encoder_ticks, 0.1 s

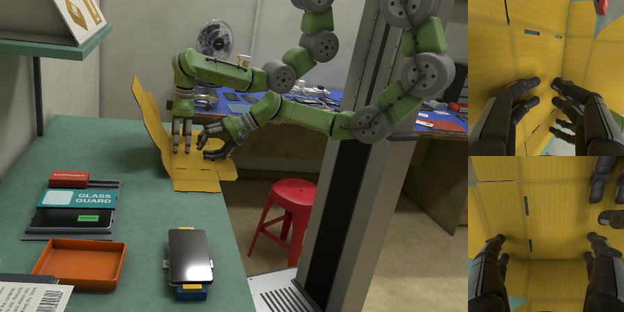R joints 6 -21 57 65 43 -126 -37, 450 -244 862, 0 -2 -100, 26 97 -2, 126, tips 18 -74 147, 18 74 146, -18 74 147, -18 -74 147. L joints -63 -29 48 70 -24 -65 -102, 407 -142 871, 74 -25 -63, 61 -16 78, 19, tips 18 18 146, 18 -17 147, -18 -18 146, -18 18 146. Torso joints 777. Base. Camera 869 925 1336, -44 -82 -38, -90 42 13
2120,1805,2702,2783,2536,619,1624,126,18,-74,147,18,74,146,-18,74,147,-18,-74,147,1331,1716,2597,2845,1777,1307,889,19,18,18,146,18,-17,147,-18,-18,146,-18,18,146,777,0,0,2048

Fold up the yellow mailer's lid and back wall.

2121,1823,2668,2773,2514,660,1598,126,18,-74,147,18,74,147,-18,74,147,-18,-74,147,1334,1724,2581,2835,1756,1329,899,34,18,19,146,18,-32,149,-18,-22,147,-18,19,146,776,0,0,2048
